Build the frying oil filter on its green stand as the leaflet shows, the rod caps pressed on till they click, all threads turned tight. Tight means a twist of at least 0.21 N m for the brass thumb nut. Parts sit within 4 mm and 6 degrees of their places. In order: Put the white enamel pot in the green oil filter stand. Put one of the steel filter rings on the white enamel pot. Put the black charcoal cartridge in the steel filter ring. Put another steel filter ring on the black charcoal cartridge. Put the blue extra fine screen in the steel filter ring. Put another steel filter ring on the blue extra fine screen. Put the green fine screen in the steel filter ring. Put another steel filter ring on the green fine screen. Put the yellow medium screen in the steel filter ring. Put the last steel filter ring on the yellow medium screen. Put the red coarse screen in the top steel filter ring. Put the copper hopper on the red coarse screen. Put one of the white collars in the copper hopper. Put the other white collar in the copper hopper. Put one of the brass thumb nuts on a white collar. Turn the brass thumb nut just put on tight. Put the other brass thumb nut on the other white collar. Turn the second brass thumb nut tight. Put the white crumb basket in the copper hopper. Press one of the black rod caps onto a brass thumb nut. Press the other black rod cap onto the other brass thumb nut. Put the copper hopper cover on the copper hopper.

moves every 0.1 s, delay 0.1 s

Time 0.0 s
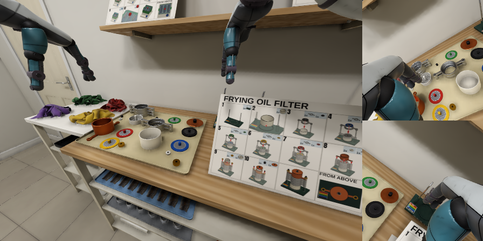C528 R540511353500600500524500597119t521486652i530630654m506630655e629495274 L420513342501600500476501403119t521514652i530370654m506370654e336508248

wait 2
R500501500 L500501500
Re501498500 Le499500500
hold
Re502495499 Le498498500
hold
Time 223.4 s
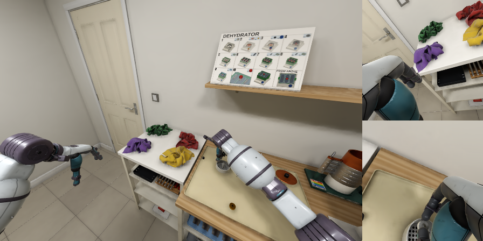C528 R573651402496600496570506571006t524537634i527572635m509555579e610619287 L392617352500600501494501400119t521514652i530370654m506370654e358625236

R552481485501495500500e539490475
R553479486501496500500e537488474
R553482485501496499500e535488475
R553481486e532487475
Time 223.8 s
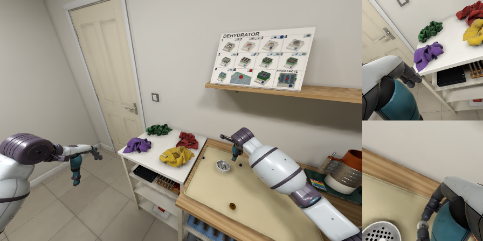C528 R597642396497600497564504576006t524537634i527572635m509555579e629614275 L392617352500600501494501400119t521514652i530370654m506370654e358625235

R553482485500497500500e531486474
R553480486500497500500e529485475
R553482485500497500500e528485474
R552483485501498500500e526485474
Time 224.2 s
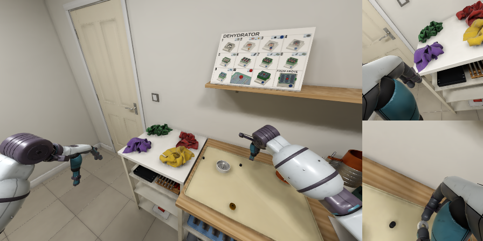C528 R616636391498600498562503579006t524537634i527572635m509555579e639609267 L392617352500600501494501400119t521514652i530370654m506370654e359625235

R553481486501498500500e525483474
R553481486501498500500
R553482485500497499500
R553482485501497499500
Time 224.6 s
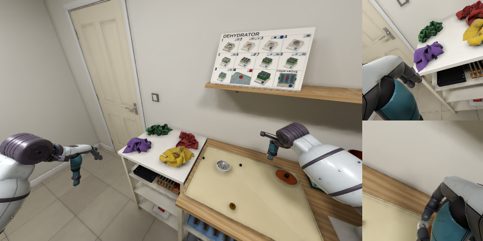C528 R637628386498600499559502581006t524537634i527572635m509555579e649603257 L392617352500600501494501400119t521514652i530370654m506370654e358625235

R553481486
R553482486501498500500
R553481486501497500500e517480479
R553482485501497499500
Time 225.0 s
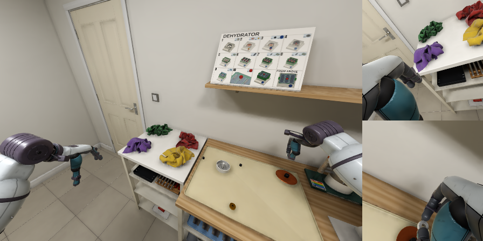C528 R658621380499600500556501583006t524537634i527572635m509555579e656597248 L392617352500600501494501400119t521514652i530370654m506370654e358625235

R553481485501498499500
R552482485501498500500
R553481486501497500500
R553481486501497499500
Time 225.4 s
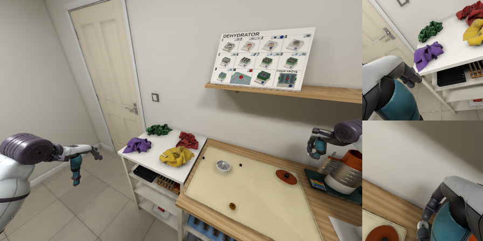C528 R682612373499600501552500585006t524537634i527572635m509555579e662588240 L392617352500600501494501400119t521514652i530370654m506370654e358625235

R551482486501498499500
R546485489501498499500
R539489493501498499500
R531496503
